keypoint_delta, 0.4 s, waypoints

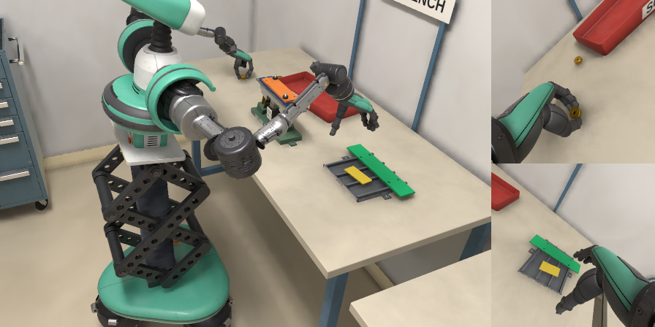R 321 680 1137, 1 100 0, 92 -1 40, 96, tips 15 -12 123, 21 106 124, 4 106 125, -13 107 122, -28 104 102. L 11 884 1914, 0 100 0, -91 0 -41, 20, tips 15 -29 124, 23 -64 125, 6 -63 125, -10 -43 56, -22 -42 51. Base. Camera 1750, 1 58 81, 100 -2 0

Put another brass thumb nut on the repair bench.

R500500500 L500501500504499502496500498t500500500i500499500m499499500r500500500l501501501 B500500500
